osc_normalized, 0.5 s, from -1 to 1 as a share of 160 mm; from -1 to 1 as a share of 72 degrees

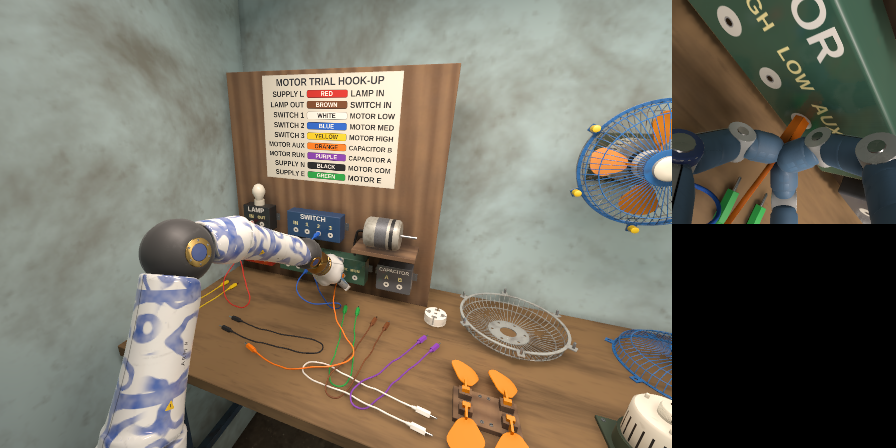R 707 -16 81, 76 -6 -65, 26 -89 39, 0, tips 0 -9 133, 2 3 129, -10 6 134. Base. Camera -66 -306 547, 88 35 -33, 37 -93 2

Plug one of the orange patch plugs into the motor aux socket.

[-0.058, -0.002, 0.010, 0.000, 0.000, 0.000, 0.78, 0.000, -0.183, 0.126, 0.198, 0.115, 0.175, -0.212, 0.118, 0.190, 0.003, 0.000, 0.000]
